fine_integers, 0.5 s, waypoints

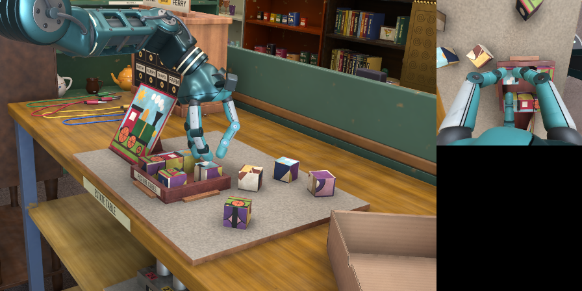R 446 160 83, 11 -27 -96, -98 15 -15, 39, tips 0 -14 153, 13 7 153, -47 27 152. Base. Camera 241 -718 406, 23 92 -33, 97 -22 4
44582,16050,8326,19477,-23049,4295,3866,0,-1417,15261,1271,734,15297,-4680,2702,15222,0,0,0

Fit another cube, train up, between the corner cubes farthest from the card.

62405,9470,11874,16740,-28480,2043,3853,0,-1406,15259,1229,767,15293,-4664,2750,15214,-1,0,-1
